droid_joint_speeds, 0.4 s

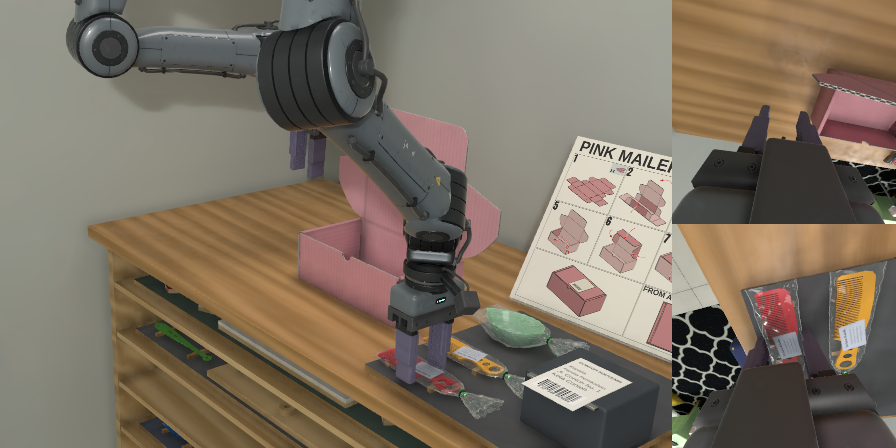R joints -31 23 -9 93 -26 -54 -45, 171 -301 28, 0 0 -100, 100 -5 0, 48. L joints -10 5 -13 103 -18 -92 30, 353 175 172, 0 5 -100, -2 -100 -5, 40. Torso joints 699. Base. Camera -646 -1022 603, 63 70 -33, 75 -66 4

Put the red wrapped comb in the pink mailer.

[-0.01, 0.00, 0.01, 0.03, -0.02, -0.01, 0.01, 0.54, 0.00, 0.00, 0.00, 0.00, 0.00, 0.00, 0.00, 0.57, 0.000, 0.000, 0.000, 0.000]
